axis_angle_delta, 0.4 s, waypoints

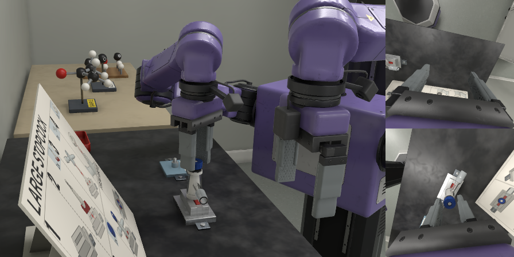R 474 -36 110, 0 0 -100, 99 14 0, 37. L 541 235 172, 0 0 -100, 48 88 0, 94. Base. Camera 1044 522 444, -67 -67 -32, -71 70 3

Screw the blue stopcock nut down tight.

right position: 0.0 -0.1 -0.1; rotation: 0.01 0.01 -1.00 1.7; gripper: 0.0
left position: 0.0 -0.1 -0.1; rotation: 0.22 0.95 -0.22 0.2
base: 0.0 0.0 0.0
